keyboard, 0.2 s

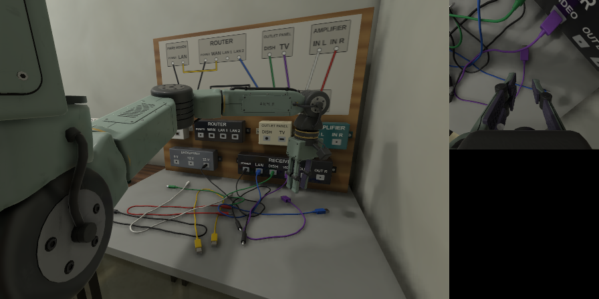R 224 263 579, -4 100 8, 94 1 35, 30. Base. Camera 1130, 0 25 97, 100 2 0

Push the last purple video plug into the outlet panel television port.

> f12 w2
